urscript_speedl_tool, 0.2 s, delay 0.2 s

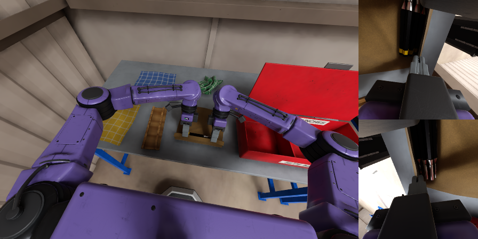R 163 553 262, -9 88 -46, 16 47 87, 2. L 29 553 289, -9 88 -46, -17 -47 -87, 2. Base. Head 9 56. Camera 601, 0 83 56, 100 0 0

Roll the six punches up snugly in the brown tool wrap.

speedl(in_tool([-0.001, 0.023, -0.004, 0.13, 0.02, 0.03]), a=5) # right
rq_move(247) # right
speedl(in_tool([0.000, -0.028, -0.006, -0.17, -0.01, 0.00]), a=5) # left
rq_move(247) # left
set_base([0.000, 0.000, 0.00])
set_head([0.00, 0.00])
